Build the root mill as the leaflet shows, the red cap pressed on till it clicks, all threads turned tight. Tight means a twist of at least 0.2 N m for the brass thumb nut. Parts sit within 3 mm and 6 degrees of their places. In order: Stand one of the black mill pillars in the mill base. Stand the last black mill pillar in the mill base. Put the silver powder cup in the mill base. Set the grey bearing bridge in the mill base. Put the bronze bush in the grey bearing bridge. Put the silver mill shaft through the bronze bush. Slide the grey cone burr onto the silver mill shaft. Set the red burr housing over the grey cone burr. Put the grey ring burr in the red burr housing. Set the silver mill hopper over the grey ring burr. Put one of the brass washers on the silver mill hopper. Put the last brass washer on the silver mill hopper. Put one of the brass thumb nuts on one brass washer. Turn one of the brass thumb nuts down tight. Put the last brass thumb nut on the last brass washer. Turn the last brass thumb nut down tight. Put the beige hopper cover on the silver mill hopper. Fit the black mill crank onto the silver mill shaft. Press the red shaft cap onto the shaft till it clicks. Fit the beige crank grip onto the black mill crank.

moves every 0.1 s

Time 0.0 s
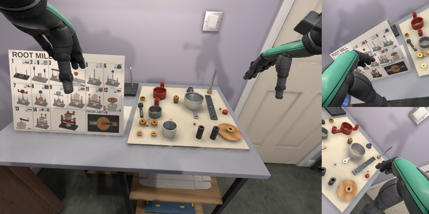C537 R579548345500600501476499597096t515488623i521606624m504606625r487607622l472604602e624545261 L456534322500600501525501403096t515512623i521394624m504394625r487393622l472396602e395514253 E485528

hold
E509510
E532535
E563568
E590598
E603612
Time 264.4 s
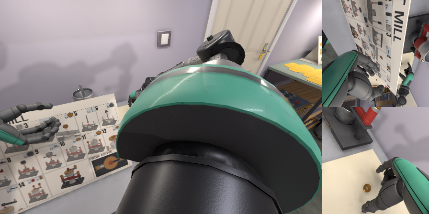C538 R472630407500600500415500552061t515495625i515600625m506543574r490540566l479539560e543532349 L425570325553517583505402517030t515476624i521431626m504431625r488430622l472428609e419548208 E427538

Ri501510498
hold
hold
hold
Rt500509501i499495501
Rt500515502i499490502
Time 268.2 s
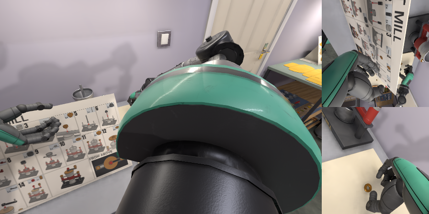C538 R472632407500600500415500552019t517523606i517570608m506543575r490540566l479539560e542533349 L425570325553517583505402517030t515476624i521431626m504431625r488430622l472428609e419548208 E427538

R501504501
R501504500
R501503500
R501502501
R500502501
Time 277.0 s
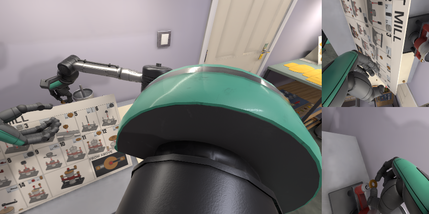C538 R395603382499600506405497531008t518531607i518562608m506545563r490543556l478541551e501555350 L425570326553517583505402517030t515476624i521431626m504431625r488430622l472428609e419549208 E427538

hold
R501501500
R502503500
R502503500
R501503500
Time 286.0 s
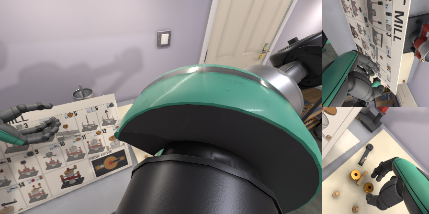C538 R496629355499600501439499580037t515521624i523573625m506573625r490540566l479539560e577526321 L425570325553517583505402517030t515476624i521431626m504431625r488430622l472428609e419548208 E427538

R500500500
hold
hold
R500502501
R500505502
R500509502
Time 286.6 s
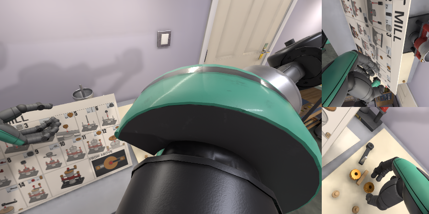C538 R496630356499600501439499580037t515521624i523573625m506573625r490540566l479539560e576527322 L425570325553517583505402517030t515476624i521431626m504431625r488430622l472428609e419548208 E427538

R500511501
R500510501501500500500
R500507500
R500504500
hold
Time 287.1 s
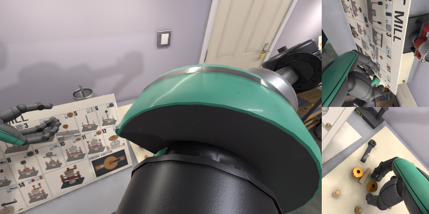C538 R496634356499600502439498580037t515521624i523573625m506573625r490540566l479539560e576531324 L425570325553517583505402517030t515476624i521431626m504431625r488430622l472428609e419548208 E427538

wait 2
Rt500504500i500495500m500496500
hold
Rt500504500i500495500m500496500
Rt500503500i500495500m500496500
Rt500503500i500495500m500496500
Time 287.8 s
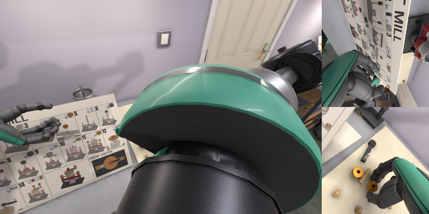C538 R496634356499600502439498580027t515525624i523567625m506568625r490540566l479539560e576531324 L425570325553517583505402517030t515476624i521431626m504431625r488430622l472428609e419548208 E427538

Rt500503500i500495500m500496500
Rt500499500i500497500m500496500
Ri500500499m500496500
Rm500496500
Ri500501500m500496500
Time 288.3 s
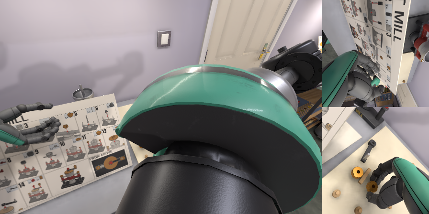C538 R496634356499600502439498580024t515525624i524564625m506562625r490540566l479539560e576531324 L425570325553517583505402517030t515476624i521431626m504431625r488430622l472428609e419548208 E427538

Rt500504499i500499500m500500499
Rt500509498i500496499m500498498r500500498l500500498
Rt500507499i500497499m500499499r500500497l501500497
Rt500506499m500497499
Rt500507499i499497500m500496499r500500497l501501497
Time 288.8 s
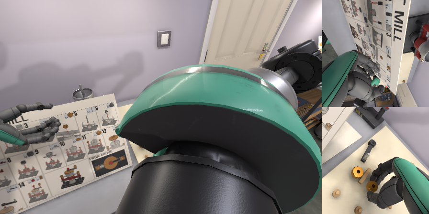C538 R496634356499600502439498580021t515527624i524564625m506562625r490540563l479539557e576531324 L425570325553517583505402517030t515476624i521431626m504431625r488430622l472428609e419548208 E427538

R500499500t500509498i499496499r500500497
Rl500500498
Ri499495499m500495498r500500497l500500498
Rt501509498l500500498
Rr499501497l500501498
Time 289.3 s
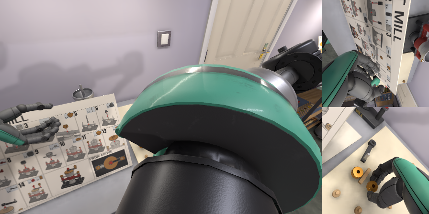C538 R496634356499600502439498580021t515527624i523563625m506562625r491540559l479540553e576531324 L425570325553517583505402517030t515476624i521431626m504431625r488430622l472428609e419548208 E427538

hold
hold
R500498500r500501499l500501499
R500496500
R500493500
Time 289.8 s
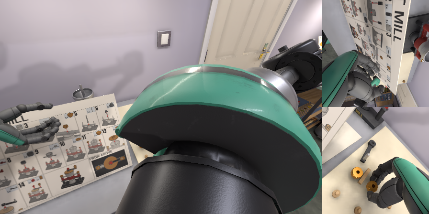C538 R496634356499600502439498580021t515527624i523563625m506562625r490542557l478541552e576530323 L425570325553517583505402517030t515476624i521431626m504431625r488430622l472428609e419548208 E427538

R500489500r500501499
R500488499
R500489500
R500493500
R500497500
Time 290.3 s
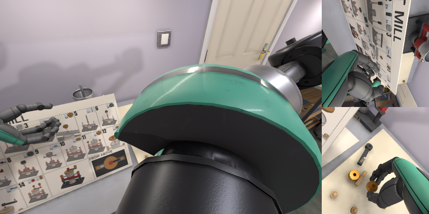C538 R496629356499600502439498580021t515527624i523563625m506562625r490542556l478541551e576526322 L425570326553517583505402517030t515476624i521431626m504431625r488430622l472428609e419548208 E427538

Rt501511498i500494498m500494498
Rt501512497
Rt501514497i499493498m500493498
R500496500
R498490501
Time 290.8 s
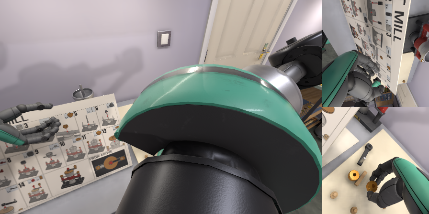C538 R496628356499600502439498580020t515527624i524563625m506561625r490542556l478541551e576526322 L425570325553517583505402517030t515476624i521431626m504431625r488430622l472428609e419548208 E427538

R493481505500499500500
R485472511500498500500
R476467517500496500500e487481510
R468466522500495500500
R463469527500494500500
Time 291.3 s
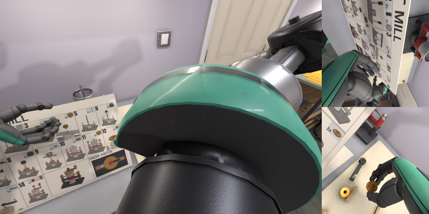C538 R487615363499600501436498577020t515527624i524563625m506561625r490542556l478541551e571517326 L425570326553517583505402517030t515476624i521431626m504431625r488430622l472428609e419548208 E427538

R460473528501494501500
R458476529501495501500
R458477530501495501500e476506523
R459477531500495501500t501511497i499494498m499494497l500500499e477510522
R459476530500494501500t500510498i499495499m500495498e477513521
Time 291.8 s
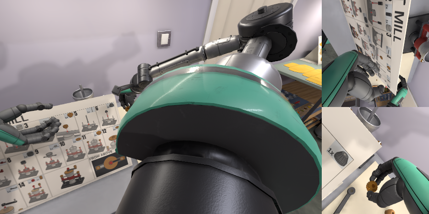C538 R466602378498600501429498570020t515527624i524563625m506561625r490542556l478542551e558517338 L425570325553517583505402517030t515476624i521431626m504431625r488430622l472428609e419548208 E427538

R459476530501494500500t500509498r500501500
R459476529501494500500
R458479530501495501500t501511497i499495498
R457484531501495501500t501513497i499494498m499494497
R459495530501495501500t501514496
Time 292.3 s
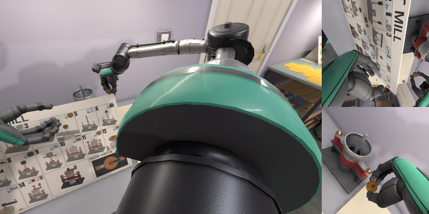C538 R445592394498600501422497562020t515527624i524563625m506561625r490543556l478541550e544528348 L425570326553517583505402517030t515476624i521431626m504431625r488430622l472428609e419549208 E427538

R463507527501496501500
R472514520
R484515511i499493498
R495511505
R500505501
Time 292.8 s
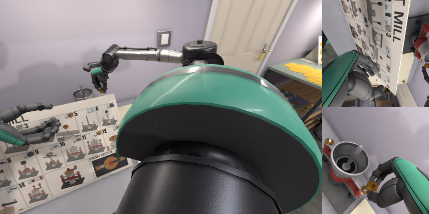C538 R433597402497600501420497559020t516527624i524563625m506561625r490543556l478541550e531538353 L425571325553517583505402517030t515476624i521431626m504431625r488430622l472428609e420549208 E427538

Rt500509498i499495498m500496498
hold
Ri499495499
R500501500
R501502500
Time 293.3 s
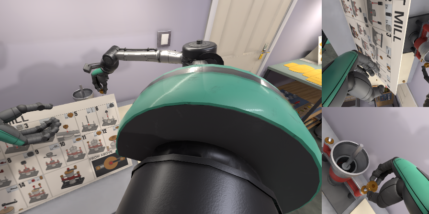C538 R432598402497600502420496560020t515527624i524563625m506561625r490543556l478541550e531538353 L425570325553517583505402517030t515476624i521431626m504431625r488430622l472428609e419549208 E427538

R501503499499499500500
R501504499
R500506499499500501500
R500506500
R500505500
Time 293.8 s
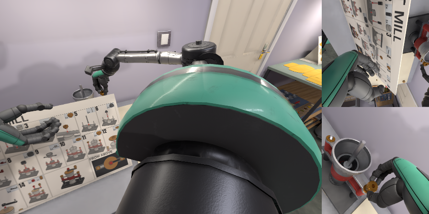C538 R433600402496600501420496559020t515527624i524563626m506561625r490543556l478541550e531539353 L425570326553517583505402517030t515476624i521431626m504431625r488430622l472428609e419549208 E427538

R501505500
R501506500
R500497500m500496499
R500495500
Rt500509498
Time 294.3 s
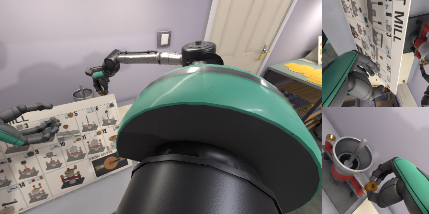C538 R433601402496600501420497559020t515527624i524563626m506562625r490543556l478541550e531539353 L425571325553517583505402517030t515476624i521431626m504431625r488430622l472428609e420549208 E427538

hold
hold
hold
Rt501505499i500498499m499498499r500500501l500500501
Rt500496500i502504500m497504500r500499502l500499502
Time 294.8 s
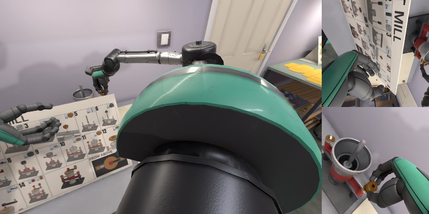C538 R433600402496600501420496559021t516527624i524563626m505562625r490543557l478541551e531539353 L425570326553517583505402517030t515476624i521431626m504431625r488430622l472428609e419549208 E427538

Rt499495500i503504500m498504500r500499502
Rt496496500i504502500m501505500r500499502l501499502
Rt494499500i505498500m505504500r500500502
Rt492501500i506496500m507503500r500500502
Rt495503500i504496500m506501500l500500501
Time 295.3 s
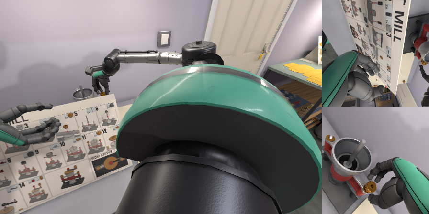C538 R433600402496600501420496559028t508523624i532564626m510568625r490542560l478540553e531539353 L425570326553517583505402517030t515476624i521431626m504431625r488430622l472428609e419549208 E427538

Rt499507500i500495500m503497500r500500501
Rt504512499i496492499m501493499r500500501l500500501
Rt505515497i494491498m499491498
Rt507511498i495494499m498492498r500500501
Rt508510498
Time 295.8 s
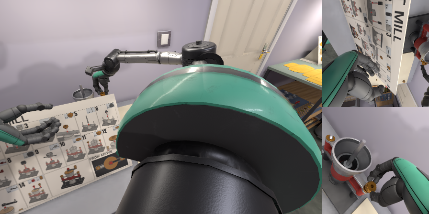C538 R433600402496600501420496559018t509529625i529560626m511563625r490542561l478540555e531539353 L425570326553517583505402517030t515476624i521431626m504431625r488430622l472428609e419549208 E427538

Rt508510498i496495498m497493498l500500501
Rt508511497i495495498m497493498
Rt508512497i495495498m496493498
Rt507512497i494495498m496492498
Rt507513497i495495498m496492498
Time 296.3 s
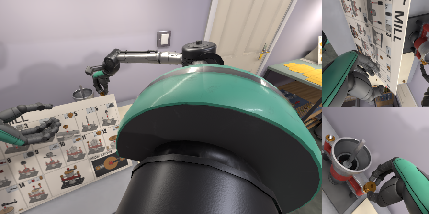C538 R433600402496600501420496559020t515527625i523563626m506560625r490542562l478540555e531539353 L425570325553517583505402517030t515476624i521431626m504431625r488430622l472428609e419549208 E427538

Rt507513497i495494498m497492498
Rt506514496m498492498
Rt502500499i498501499m498500500r500500501
Rt501496499i500504499m496503500
Ri501504499m497504500
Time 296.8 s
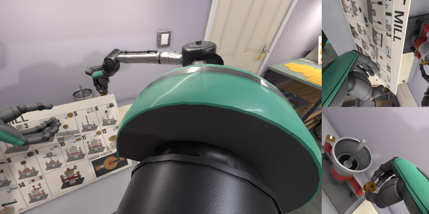C538 R433601402496600501419496559024t520525624i520566625m500560625r490542562l478540556e531539353 L425570325553517583505402517030t515476624i521431626m504431625r488430622l472428609e419549208 E427538

Rt498497500i504502500m500505500
Rt492498500i508499500m505506500
Rt488500500i510496500m509507500
Rt489502500i509494500m510505500
Rt495505500i504494500m506500500
